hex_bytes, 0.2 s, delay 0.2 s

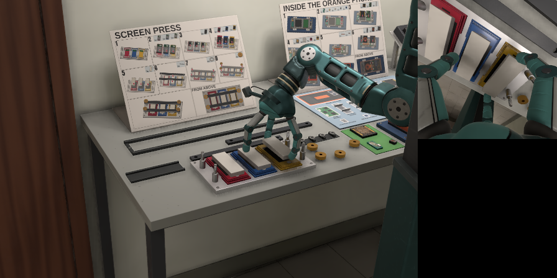R 159 682 1268, -14 99 -7, 89 16 43, 117, tips 0 -66 153, 58 33 153, -58 33 152. Base. Camera 1596, 0 46 89, 100 -1 0

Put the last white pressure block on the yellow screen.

7FC8128298008008004F6800800800800800800800800800800800800
